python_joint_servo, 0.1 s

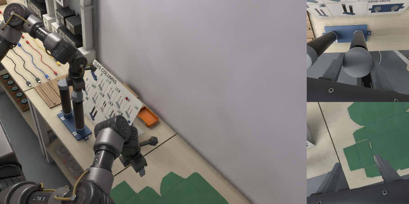R joints 150 48 -128 114 -76 25 -30, 485 -370 332, 26 0 -97, 0 -100 0, 70. L joints 133 14 -115 104 -68 41 -12, 472 115 289, -5 1 -100, -18 -98 0, 55. Torso joints 657. Camera 117 -787 1255, 48 51 -72, 80 -58 13
right.servo_j([2.612, 0.832, -2.227, 1.996, -1.330, 0.434, -0.525])
right.gripper.move(0.070)
left.servo_j([2.329, 0.236, -2.000, 1.807, -1.186, 0.713, -0.214])
left.gripper.move(0.055)
torso.move(0.657)

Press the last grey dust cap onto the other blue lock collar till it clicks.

right.servo_j([2.613, 0.832, -2.227, 1.998, -1.330, 0.434, -0.524])
left.servo_j([2.292, 0.204, -2.031, 1.747, -1.197, 0.766, -0.262])
left.gripper.move(0.045)
